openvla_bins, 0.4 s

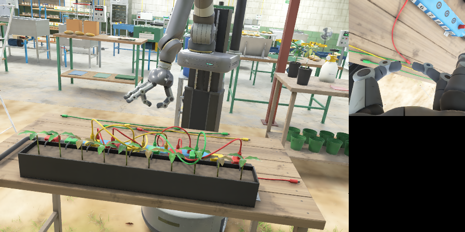R -93 -43 1347, -27 94 21, -90 -17 -41, 24, tips 0 -25 158, 30 125 157, 0 23 160, -30 125 157. Base. Camera 572, 9 -94 -34

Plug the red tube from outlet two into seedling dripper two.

107 129 145 159 82 116 41 128 128 128 128 128 128 128 128 128 128 128 128 128 128 128
